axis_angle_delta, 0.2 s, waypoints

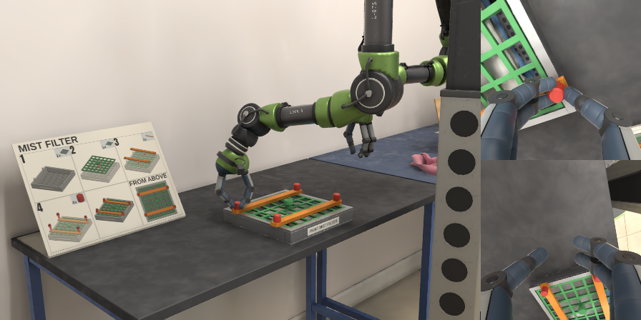R 224 -97 161, 0 0 -100, -87 50 0, 32, tips 0 -25 145, 12 24 147, -12 24 146. L 432 267 67, -3 -4 -100, 71 70 -5, 8, tips 0 11 144, 12 -14 145, -12 -15 146. Base. Camera -411 1530 559, 53 -81 -24, -84 -54 -3

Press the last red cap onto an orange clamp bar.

right position: 0.1 0.0 0.0; rotation: 0.21 0.98 0.00 0.1; gripper: 3.2; thumb: 0.0 0.1 0.0; index: 0.0 0.0 0.0; middle: 0.0 0.0 0.0
left position: -0.1 0.0 -0.5; rotation: -0.07 0.83 0.55 0.2; gripper: 0.0; thumb: 0.0 -2.1 -1.2; index: 0.0 1.7 -0.7; middle: 0.0 1.8 -0.7
base: 0.0 0.0 0.0
